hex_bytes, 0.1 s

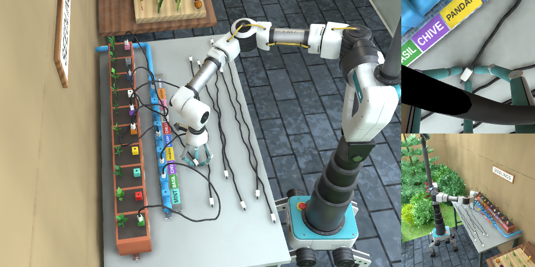R -14 1482 1037, 0 100 0, 84 0 54, 26, tips 0 -20 200, 17 10 199, -17 10 199. Base. Camera 2294, 0 78 62, 100 0 0

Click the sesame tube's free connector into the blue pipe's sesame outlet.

7FF7FE7EE800800800D90800800800800800800800800800800800800
